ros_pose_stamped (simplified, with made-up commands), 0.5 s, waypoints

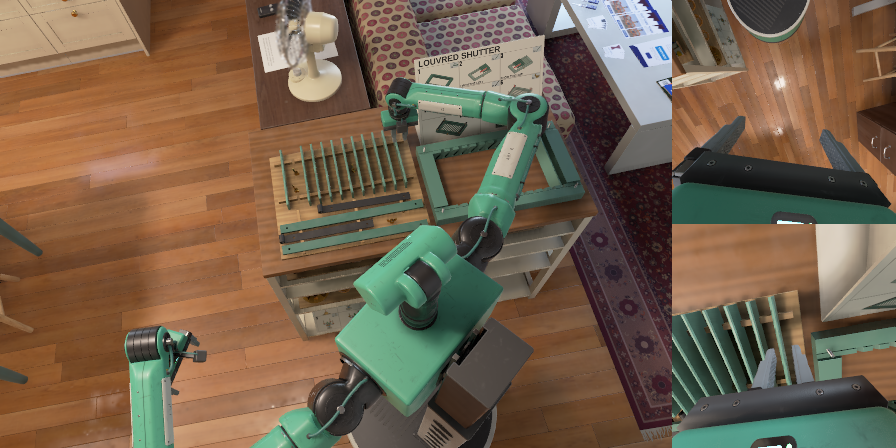R 533 -527 98, -1 1 -100, -62 -78 0, 24. L 421 425 273, 0 0 -100, -43 90 0, 110. Base. Camera -123 295 1504, 38 -28 -88, -73 -67 -10
right_pose: {position: {x: 0.5329, y: -0.5271, z: 0.0976}, orientation: {x: -0.945, y: 0.328, z: 0.007, w: 0.001}}
right_gripper: {position: 0.0241}
left_pose: {position: {x: 0.4211, y: 0.4252, z: 0.2729}, orientation: {x: 0.219, y: -0.976, z: -0.001, w: 0.001}}
left_gripper: {position: 0.1100}
base: {forward: 0.0000, left: 0.0000, turn_left: 0.000}

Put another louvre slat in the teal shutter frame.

right_pose: {position: {x: 0.5395, y: -0.5220, z: 0.0885}, orientation: {x: -0.945, y: 0.327, z: 0.009, w: -0.001}}
left_pose: {position: {x: 0.4203, y: 0.4249, z: 0.2736}, orientation: {x: 0.219, y: -0.976, z: -0.001, w: 0.001}}
base: {forward: 0.0001, left: 0.0000, turn_left: 0.000}
